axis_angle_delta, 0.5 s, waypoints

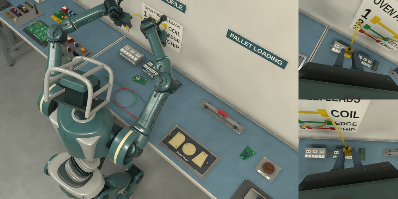R 604 -21 1106, 50 -8 -86, 9 -99 14, 23. L 611 209 1109, 51 -6 -86, 9 -99 12, 23. Base. Camera -411 -613 2168, 51 33 -80, 57 -82 2

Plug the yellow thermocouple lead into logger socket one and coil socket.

right position: 0.7 3.4 -0.3; rotation: 0.43 -0.51 -0.74 16.7; gripper: 0.0
left position: 4.2 3.8 0.0; rotation: 0.41 -0.51 -0.76 16.9; gripper: 0.0
base: 0.0 0.0 0.0
